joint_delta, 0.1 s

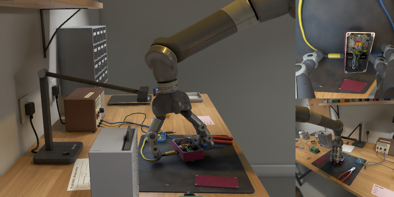R joints -85 59 -44 75 14 84 133, 374 536 910, -8 -14 -99, -49 -85 16, 113, tips 0 -67 177, 30 94 176, 0 70 178, -30 94 176. Torso joints 779. Camera -304 1285 1289, 71 -66 -22, -68 -73 -2

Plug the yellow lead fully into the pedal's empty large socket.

R496497500514515475501485t500527500i500501500m500449495r500500500
